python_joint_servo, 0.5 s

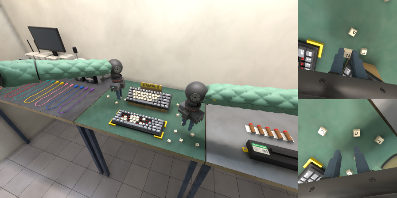R joints 87 43 -95 123 -96 85 123, 624 -103 64, 0 0 -100, -68 -73 0, 28. L joints 95 52 -104 99 91 -79 -47, 807 319 68, 1 0 -100, 100 -6 1, 16. Torso joints 599. Camera 150 15 572, 79 13 -60, 16 -99 0
right.servo_j([1.524, 0.757, -1.664, 2.143, -1.681, 1.479, 2.144])
right.gripper.move(0.028)
left.servo_j([1.665, 0.911, -1.818, 1.729, 1.589, -1.380, -0.825])
left.gripper.move(0.016)
torso.move(0.599)

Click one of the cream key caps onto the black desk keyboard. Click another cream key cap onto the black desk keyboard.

right.servo_j([1.507, 0.830, -1.672, 2.162, -1.694, 1.468, 2.210])
left.servo_j([1.693, 0.954, -1.839, 1.889, 1.577, -1.383, -0.334])
left.gripper.move(0.000)
torso.move(0.595)
